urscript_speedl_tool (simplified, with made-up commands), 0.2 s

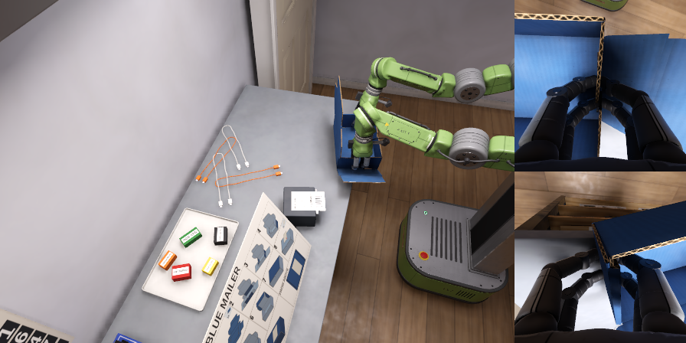R 341 1013 1017, -27 96 -13, -22 -19 -96, 3, tips 18 -7 142, 18 12 143, -18 19 144, -18 0 143. L 299 1006 783, 4 100 0, -8 0 -100, 0, tips 17 3 146, 18 -9 146, -18 -6 145, -18 6 145. Base. Camera 1036, -7 79 61, 100 9 0

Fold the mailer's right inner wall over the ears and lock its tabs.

right: speedl(in_tool([0.003, -0.004, 0.017, 0.00, 0.00, 0.00]), a=5)
right: rq_move(255)
right: set_thumb([0.000, 0.000, 0.000])
right: set_index([0.000, 0.000, 0.000])
right: set_middle([0.000, 0.000, 0.000])
right: set_ring([0.000, 0.000, 0.000])
left: speedl(in_tool([0.000, 0.002, -0.017, 0.00, 0.00, 0.00]), a=5)
left: rq_move(254)
left: set_thumb([0.000, 0.000, 0.000])
left: set_index([0.000, 0.000, 0.000])
left: set_middle([0.000, 0.000, 0.000])
left: set_ring([0.000, 0.000, 0.000])
set_base([0.000, 0.000, 0.00])
